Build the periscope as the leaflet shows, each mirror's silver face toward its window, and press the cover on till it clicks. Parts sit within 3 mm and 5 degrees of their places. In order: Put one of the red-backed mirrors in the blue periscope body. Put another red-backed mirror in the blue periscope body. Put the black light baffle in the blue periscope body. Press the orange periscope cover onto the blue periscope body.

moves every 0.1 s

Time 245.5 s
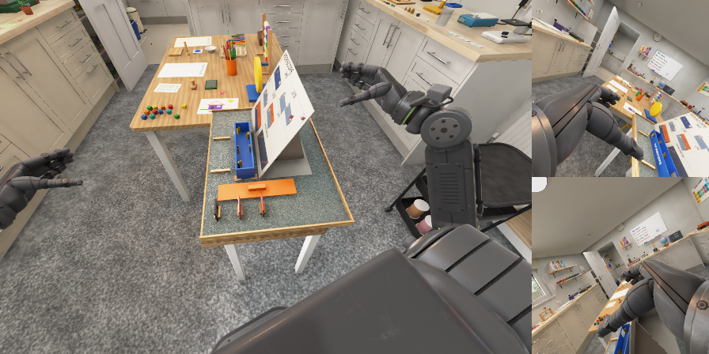C551 R542554356404515523518469593081t513490603i518589604m503590605r489590602l476588586e593609274 L398580321573526564564508424081t513510603i518411604m503411605r489410602l476412586e387596204 E474551

R500499499 L500499499
Lm500501500
Li498500500m500516499r500509501l500502501
Li497500500m500537488r500536496l502520506
Li496500500m501547468r502553473l505545497
Li497500500m502535463r502543457l506551473
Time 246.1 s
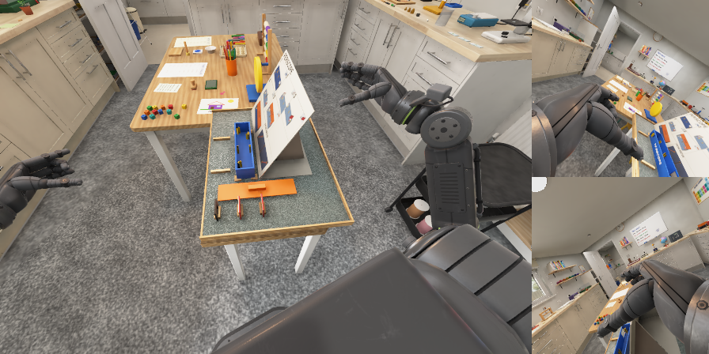C551 R541554356404515523518469593081t513490603i518589604m503590605r489590602l476588586e593609274 L398580321573526564564508424064t513510603i514411604m504456584r490458587l480447589e386596204 E474551

Lm501515474r502519463l503531461
Ll502510471
Lm500501495
Lm500500496r500500496l501500495
Lr500499497l500499497 B500501499
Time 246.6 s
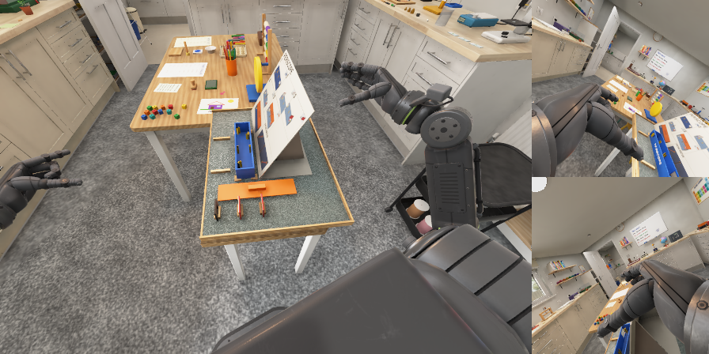C551 R541554356404515523518469593081t513490603i518589604m503590605r489590602l476588586e593609274 L398580321573526564564508424061t513511603i513411604m505464563r491467557l482468552e386596204 E474551

B500504495
Lr500500499l500500499 B499508490
B499512484
B499515479
B499519474
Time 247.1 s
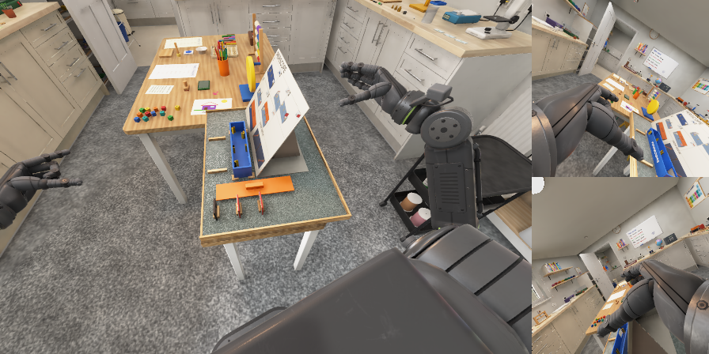C551 R541554356404515523518469593081t513490603i518589604m503590605r489590602l476588586e593609275 L398580321573526564564508424061t513511603i513411604m505463563r492466556l482467550e387596204 E474551

R500500499 L500500499 B498523469
B498527464
B498531459
B498534454
B498538450
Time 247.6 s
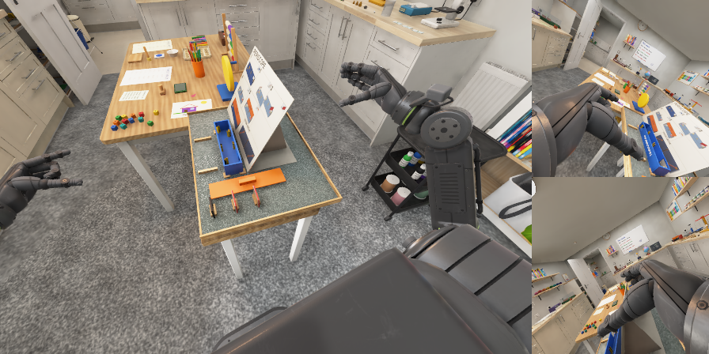C551 R541554356404515523518469593081t513490603i518589604m503590605r489590602l476588586e594609276 L398580321573526564564508424061t513511603i513411604m505463563r492466556l482467550e388596203 E474551

B499541446
B499544441
B498546437
B498549434
B498552431
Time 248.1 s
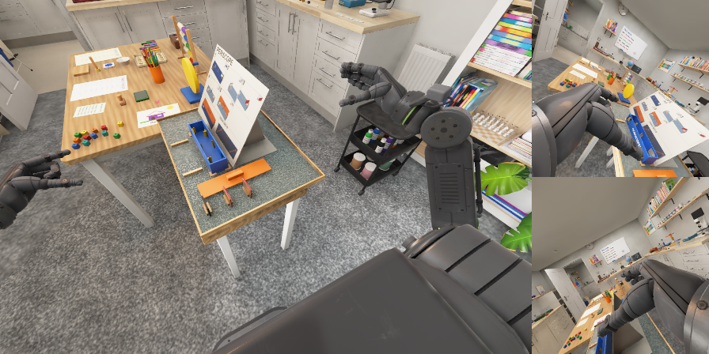C551 R541554356404515523518469593081t513490603i518589604m503590605r489590602l476588586e594609277 L398580321573526563564508424061t513511603i513411604m505463563r492466556l482467550e389596203 E474551

B498555427
B499557424
B499559422
B499560419
B499562417
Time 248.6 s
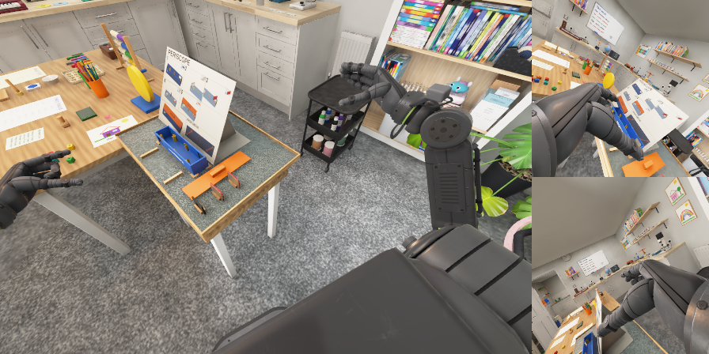C551 R541554356404515523518469593081t513490603i518589604m503590605r489590602l476588586e594609278 L398580321573526563564508424061t513511603i513411604m505463563r492466556l482467550e390596202 E474551

B499563415
B499564414
B499565413
B499566412
B499567411
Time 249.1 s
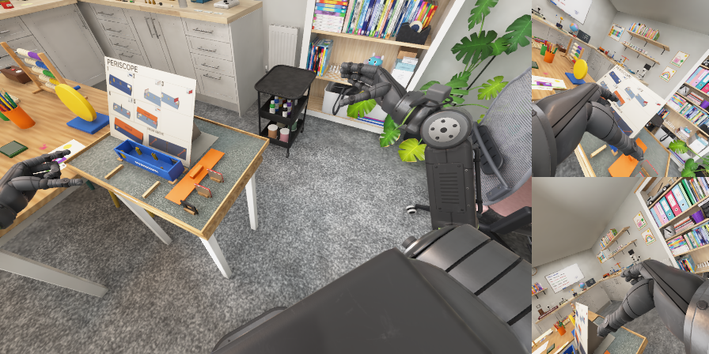C551 R541554356404515523518469593081t513490603i518589604m503590605r489590602l476588586e594609279 L398580321573526563564508424061t513511603i513411604m505463563r492466556l482467550e390596203 E474551

B499567411
B499566411
B499566412
B499566412
B499565413
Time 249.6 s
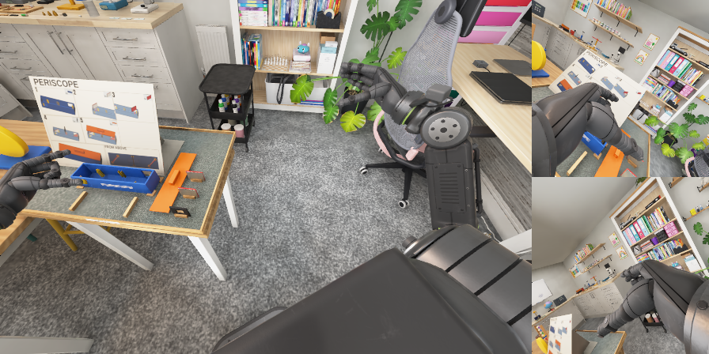C551 R541554356404515523518469593081t513490603i518589604m503590605r489590602l476588586e594609279 L398580321573526563564508424061t513511603i513411604m505463563r492466556l482467550e390596203 E474551

B499563415
B499562417
B499561418
B499560420
B499558423
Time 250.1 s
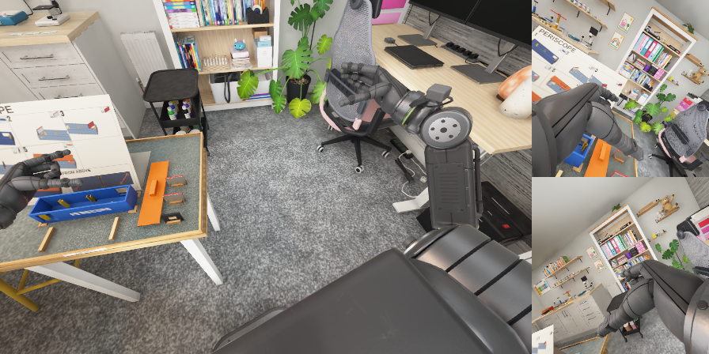C551 R541554356404515523518469593081t513490603i518589604m503590605r489590602l476588586e594609278 L398580321573526563564508424061t513511603i513411604m505463563r492466556l482467550e389596203 E474551

B498555427
B498552430
B498550433
B499548436
B499545440
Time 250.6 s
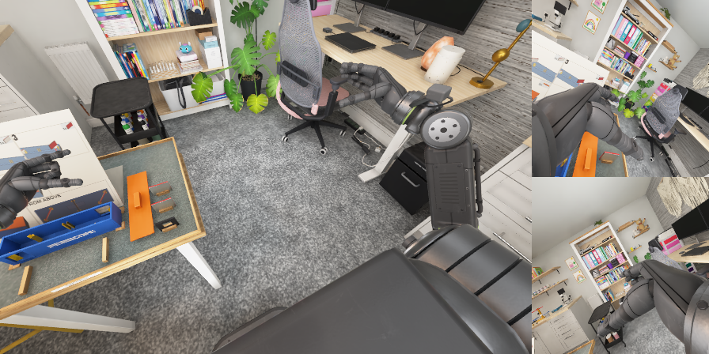C551 R541554356404515523518469593081t513490603i518589604m503590605r489590602l476588586e594609277 L398580321573526564564508424061t513511603i513411604m505463563r492466556l482467550e389596203 E474551

B498542444
B498539448
B498535452
B498532457
B498528462
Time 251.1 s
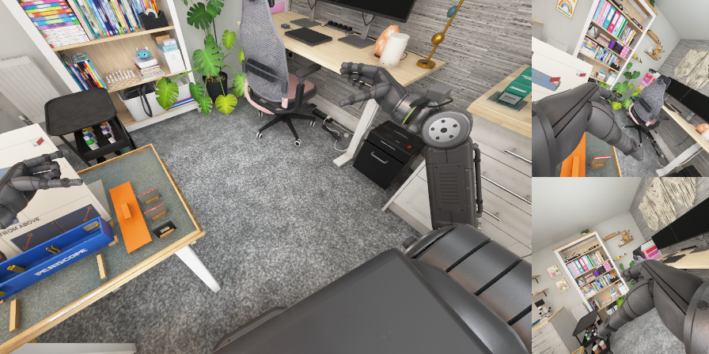C551 R542554356404515523518469593081t513490603i518589604m503590605r489590602l476588586e594609276 L398580321573526563564508424061t513511603i513411604m505463563r492466556l482467550e388596204 E474551

B499525467
B499521472
B499517477
B499513482
B499509488
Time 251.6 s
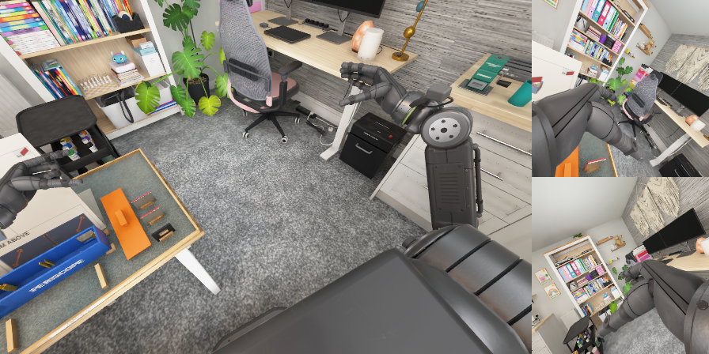C551 R542554356404515523518469593081t513490603i518589604m503590605r489590602l476588586e594609274 L398580321573526563564508424061t513511603i513411604m505463563r492466556l482467550e387596204 E474551

B499505493
hold
hold
hold
hold
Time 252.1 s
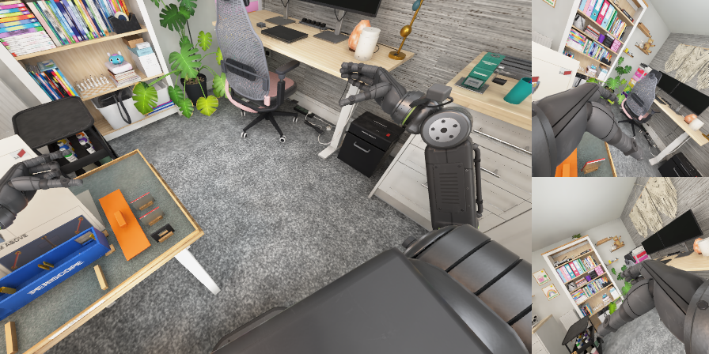C551 R542554356404515523518469593081t513490603i518589604m503590605r489590602l476588586e593609273 L398580321573526564564508424061t513511603i513411604m505463563r492466556l482467550e386596204 E474551

hold
hold
R500501499 L500501499
R501503499e500503500 L500503499e500503501
R501503499e500504500 Le500504501
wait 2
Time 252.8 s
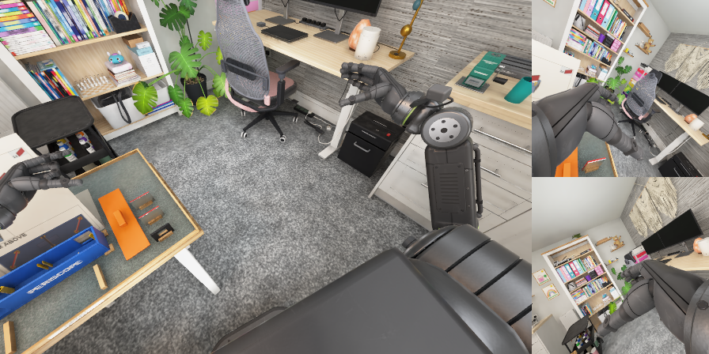C551 R542554356404515523518469593081t513490603i518589604m503590605r489590602l476588586e593609273 L398580321573526563564508424061t513511603i513411604m505463563r492466556l482467550e387596204 E474551

hold
L501500499 E502500
E516497
E543492
E577486
E609481
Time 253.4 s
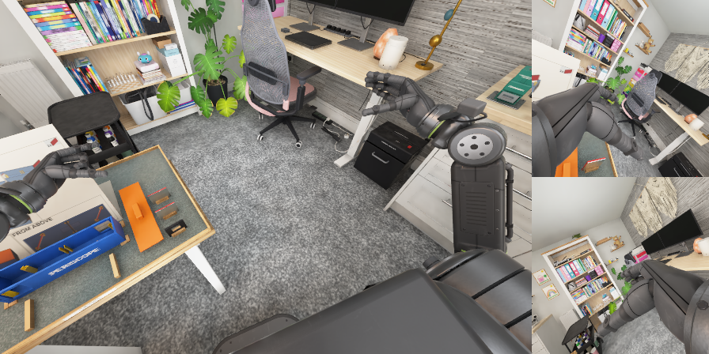C550 R559555349408515536531469590081t513490603i518589604m503590605r489590602l476588586e598610259 L412581334581526553553508415061t513511603i513411604m505463563r492466556l482467550e384596220 E482549

E633477
E646474
E647474
E635476
E611480
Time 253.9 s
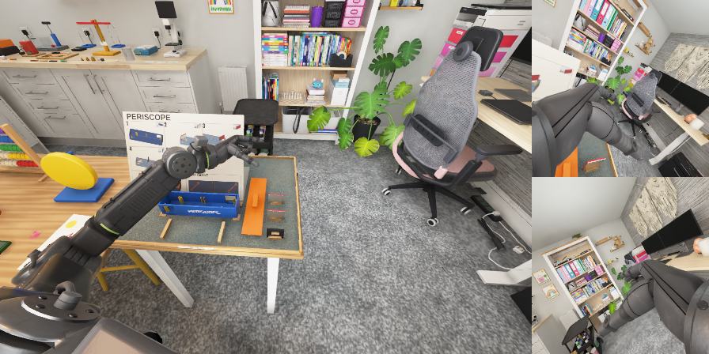C542 R623557277456515588583469547081t513490603i518589604m503590605r489590602l476588586e593613184 L503584364595526485483508402061t513511603i513411604m505463563r492466556l482467550e407599298 E524542

E577486
hold
hold
hold
hold
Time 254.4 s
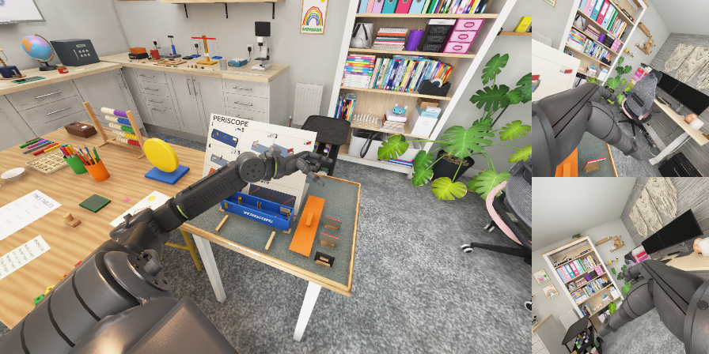C539 R631559242481515597592469523081t513490603i518589604m503590605r489590602l476588586e578614161 L539585358588526461457508410061t513511603i513411604m505463563r492466556l482467550e428600319 E539539

hold
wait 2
L499505497502499505500t500495501i500504501
L500511495503498509500t500490501i500510501
L501516493504498513500t500488501i500512501
L501518493505498514500t500487500i500513500
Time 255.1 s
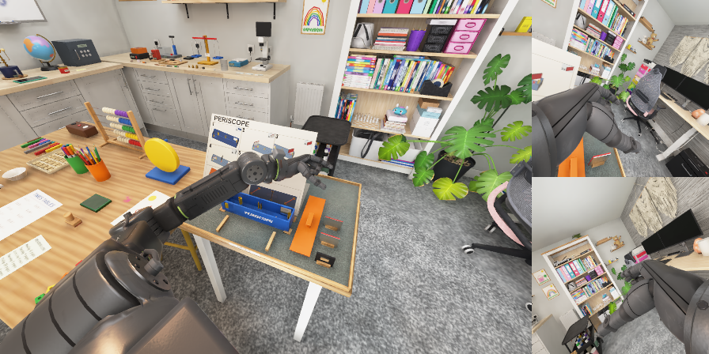C539 R631559242481515597592469523081t513490603i518589604m503590605r489590602l476588586e578614160 L539588357586535463458506409046t513501605i513421605m505463563r492466556l482467550e428599320 E540539

L501519493505498515500t500488500i500513500
L501519493505498515500t500488500i500513500
L501519492505498515500t500487500i500512500
L501519492505497515500t500489500i500512500
L501519492505497516500t500492500i500505500
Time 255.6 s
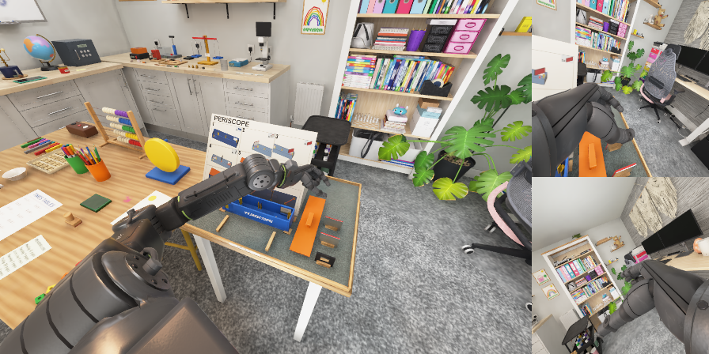C539 R631559242481515597592469523081t513490603i518589604m503590605r489590602l476588586e578614160 L540598354577556469460504408018t513483605i513440605m505464563r492466556l482467550e429599321 E540539

L501519493505498515500t500498500i500505500
L501520493505498515500t500497500
L502520492505498515500t500496499i500505499
L502520492505498515500t501484496i502515495m500500498r500500498l500500498
L502521492505498515500t500497499i500503499m501500500r500500499l501500500
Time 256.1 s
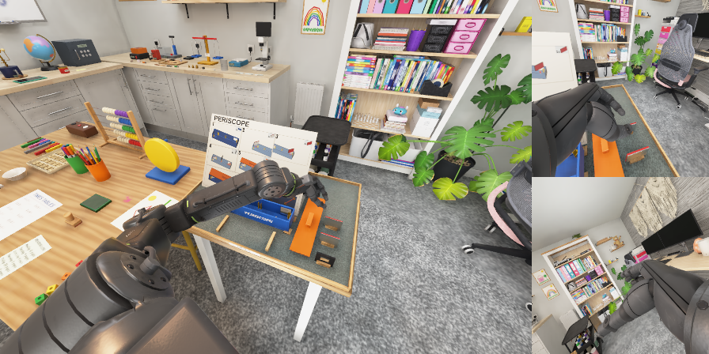C539 R631559242481515597592469523081t513490603i518589604m503590605r489590602l476588586e578614160 L540607351563574476462502407005t513474604i514450604m505464562r492466555l482467550e434600322 E540539

L502522492505498515500t501491498i501508498m500500498r500500499l500500499
L502523491505497515500t499507502i498491503m500500501r500500501l500500501
L502524491505497516500
L502524490505498515500e516501505
L502522492504498513500e512495509
